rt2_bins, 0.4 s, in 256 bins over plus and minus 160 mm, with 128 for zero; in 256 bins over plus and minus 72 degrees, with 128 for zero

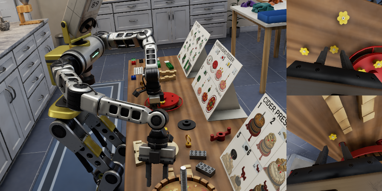R 513 -584 848, -2 -41 -91, 100 -5 0, 40. L 416 -104 815, 0 0 -100, -26 97 0, 40. Base. Camera 688 -1250 1506, -24 86 -44, 97 22 -10

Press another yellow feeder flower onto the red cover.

0 128 128 128 128 128 128 161 128 128 114 128 128 128 162 128 128 128
